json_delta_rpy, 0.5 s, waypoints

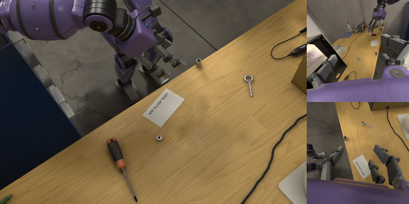R 583 -142 176, 26 54 -80, 90 -43 0, 87. L 536 254 285, 48 -85 -20, -88 -47 -11, 128. Camera 1051 -440 841, -47 22 -85, 57 82 -10

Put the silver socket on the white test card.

{"right": {"position": {"x": -1.9, "y": 143.7, "z": -34.0}, "rotation": {"roll": -20.1, "pitch": 0.0, "yaw": -19.7}, "grip": 0.55}, "left": {"position": {"x": 0.0, "y": 0.3, "z": -0.1}, "rotation": {"roll": -0.1, "pitch": 0.0, "yaw": -0.1}}}
